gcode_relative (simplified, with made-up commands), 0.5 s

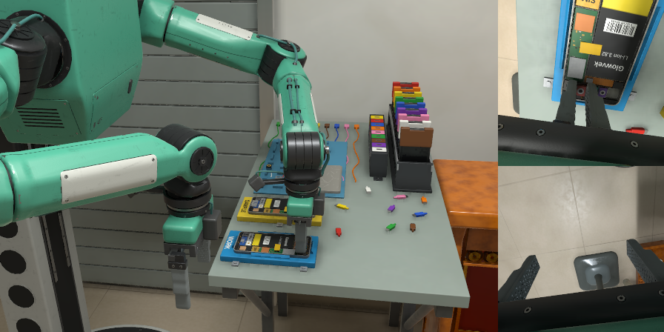R 395 -360 149, 0 0 -100, 0 100 0, 110. L 532 -64 34, 0 0 -100, -1 100 0, 12. Base. Camera 626 -1062 666, -18 89 -41, 98 18 -3

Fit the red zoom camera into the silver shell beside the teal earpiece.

T2 G91 G1 X-0.1 Y0.6 Z-0.9 A0.0 B0.0 C0.0 S15.9
